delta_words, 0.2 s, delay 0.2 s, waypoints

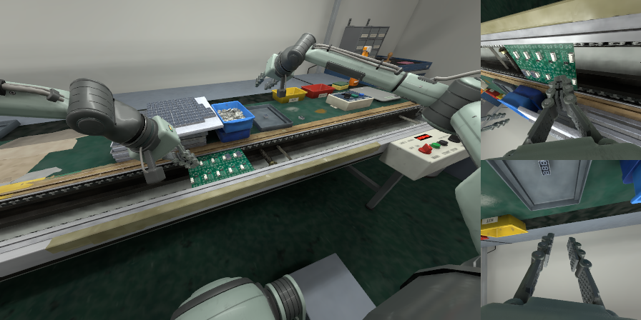R 93 181 703, -28 54 79, -95 -30 -12, 30. L -133 287 336, 29 82 49, -81 48 -32, 0. Camera 1087, 0 64 77, 100 0 0

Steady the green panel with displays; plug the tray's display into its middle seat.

R right 5 down 45 near 19 tipnear 13 ccw 8 tipright 14 L right 0 tipaway 0 open 1
